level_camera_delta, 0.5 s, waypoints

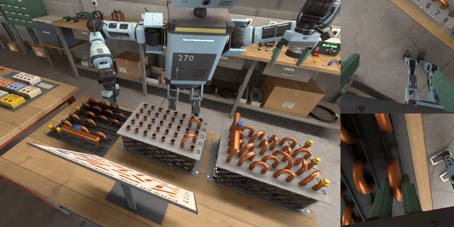R -331 645 780, 0 100 0, 34 0 94, 14. L 507 265 637, 0 100 0, -100 0 -4, 110. Base. Camera 705, 3 67 74, 100 -5 0

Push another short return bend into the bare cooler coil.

R608365423500447500486 L500500500 B500500500
